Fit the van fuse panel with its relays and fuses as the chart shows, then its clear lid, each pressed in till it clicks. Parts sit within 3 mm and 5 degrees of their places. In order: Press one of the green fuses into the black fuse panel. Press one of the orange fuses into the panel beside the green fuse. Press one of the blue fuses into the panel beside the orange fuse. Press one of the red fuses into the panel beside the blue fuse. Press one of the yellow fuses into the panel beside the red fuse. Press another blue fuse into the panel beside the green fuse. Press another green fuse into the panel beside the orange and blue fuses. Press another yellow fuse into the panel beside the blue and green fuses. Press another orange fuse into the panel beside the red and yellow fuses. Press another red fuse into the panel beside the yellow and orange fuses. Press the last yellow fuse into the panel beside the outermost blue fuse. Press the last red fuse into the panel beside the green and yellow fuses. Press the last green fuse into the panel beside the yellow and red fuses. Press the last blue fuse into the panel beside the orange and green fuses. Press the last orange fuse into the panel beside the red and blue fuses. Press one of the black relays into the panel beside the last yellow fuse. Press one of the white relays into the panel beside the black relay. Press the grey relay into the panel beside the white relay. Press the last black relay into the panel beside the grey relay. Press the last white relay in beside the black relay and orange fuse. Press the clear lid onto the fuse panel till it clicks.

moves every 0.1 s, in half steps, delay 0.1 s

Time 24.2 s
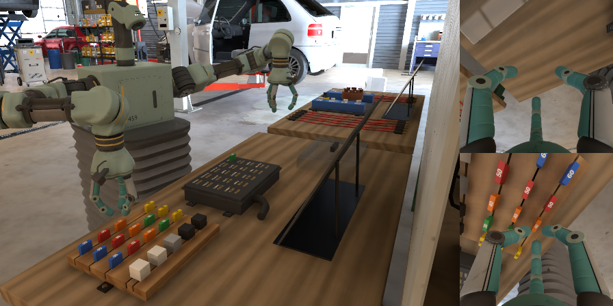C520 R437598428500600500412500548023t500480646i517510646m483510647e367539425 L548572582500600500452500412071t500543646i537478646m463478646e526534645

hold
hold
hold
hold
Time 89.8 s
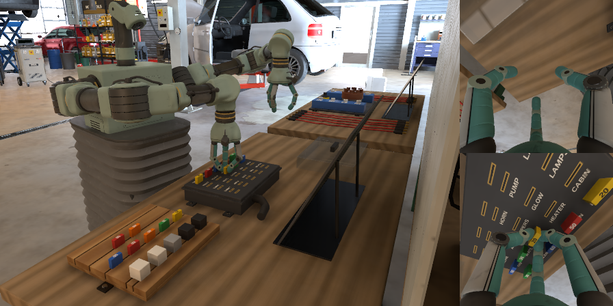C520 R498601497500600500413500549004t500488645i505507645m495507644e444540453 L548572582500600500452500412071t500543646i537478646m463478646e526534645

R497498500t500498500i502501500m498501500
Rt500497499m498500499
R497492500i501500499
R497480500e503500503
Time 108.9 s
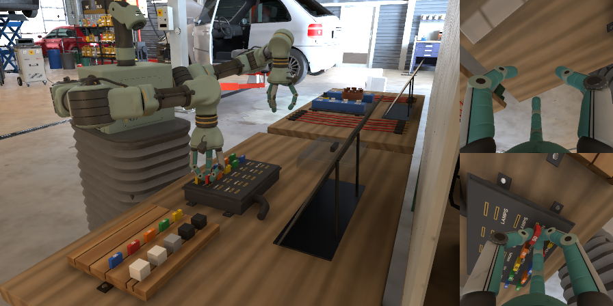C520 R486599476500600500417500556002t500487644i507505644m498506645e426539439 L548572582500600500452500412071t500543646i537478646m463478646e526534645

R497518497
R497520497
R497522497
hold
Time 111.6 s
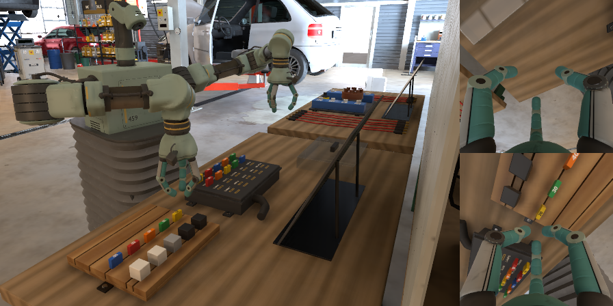C520 R470595443500600500413500550023t500480646i517510646m483510647e401535428 L548572582500600500452500412071t500543646i537478646m463478646e526535645

R483530472
R490520487
R496510496
hold
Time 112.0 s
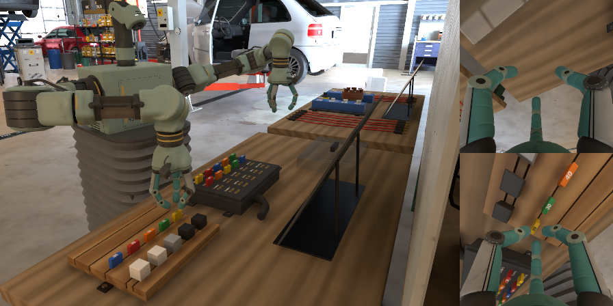C520 R468599439500600500413500549023t500480646i517510646m483510647e399537427 L548572582500600500452500412071t500543646i537478646m463478646e526535645

hold
hold
R499514501
R499526501500498500500
R499536501
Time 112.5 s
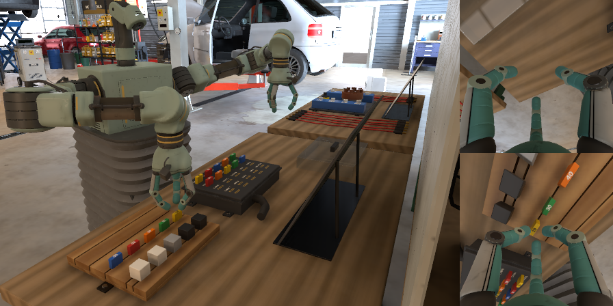C520 R469601439500600500413500549023t500480646i517510646m483510647e399538427 L548572582500600500452500412071t500543646i537478646m463478646e526535645

R499536501t500504500i497498500m503498500
R496528501t500505500m504498500
R496518501t500505500i497498500m504498500
Rt500505500i496498500m504498500
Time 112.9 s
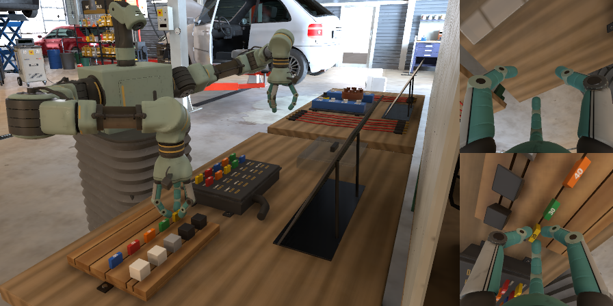C520 R469606440500600500412500548016t500485647i514508646m486508647e399541427 L548572582500600500452500412071t500543646i537478646m463478646e526534645

Rt500499500m504497500
Rt500507497i493495496m508495496
Rt500522487i475485481m526484480
Rt500535474i464478463m537478461
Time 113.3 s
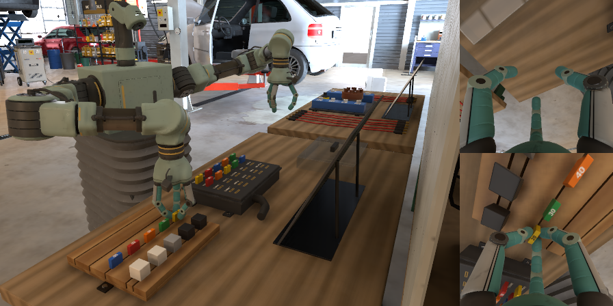C520 R469606440500600500412500548005t500486646i507506643m494506644e399542427 L548572582500600500452500412071t500543646i537478646m463478646e526534645

Rt500538468i466477461m534477459
R497498500t500537470i466477460m535477458
R497496500t500536471
R497486500t500535472
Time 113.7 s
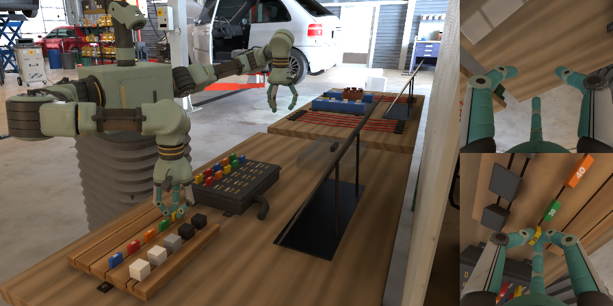C520 R469607440500600500412500548003t500488645i505507642m496507643e399542427 L548572582500600500452500412071t500543646i537478646m463478646e526534645

R499470501
R500442503
R503420508
R518410533
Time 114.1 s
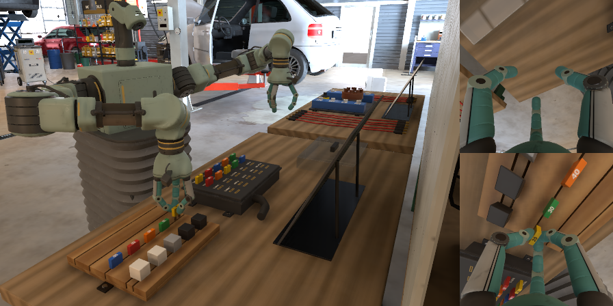C520 R469600440500600500412500548003t500488645i505507642m496507643e399538427 L548572582500600500452500412071t500543646i537478646m463478646e526535645

R537414562
R555434592
R567458611
R573478619
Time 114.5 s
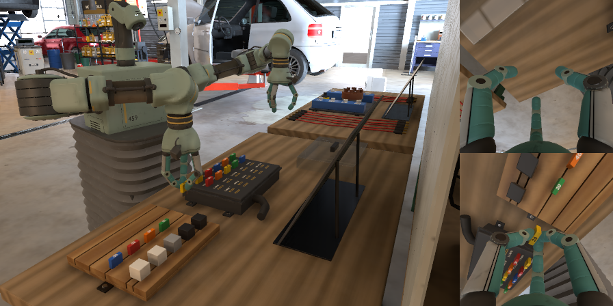C520 R476589451500600500412500548003t500488645i505507642m496507643e408531431 L548572582500600500452500412071t500543646i537478646m463478646e526534645

R574488623
R576494625
R576494625e611510567
R576496625
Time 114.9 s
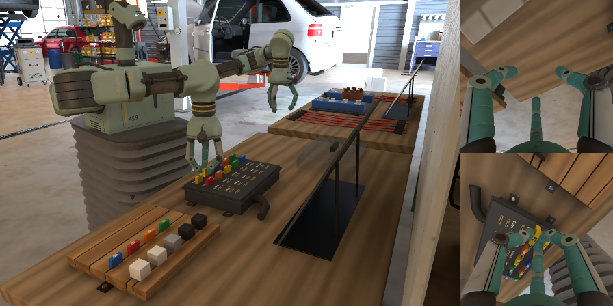C520 R489588470499600500412500548003t500488645i505507642m496507643e425530440 L548572582500600500452500412071t500543646i537478646m463478646e526534645

R577496626
R576496625
R577494626
R576494625
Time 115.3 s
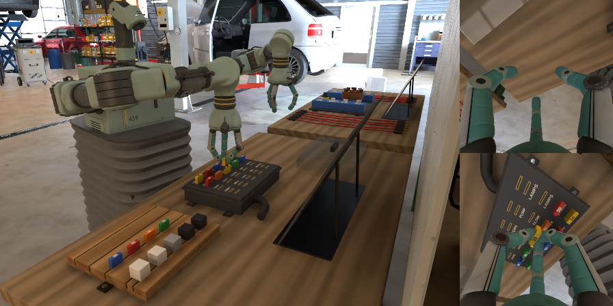C520 R501588489499600500412499548003t500488645i505507642m496507643e441531452 L548572582500600500452500412071t500543646i537478646m463478646e526534645

R576496625
R572500618
R565506608
R551522585
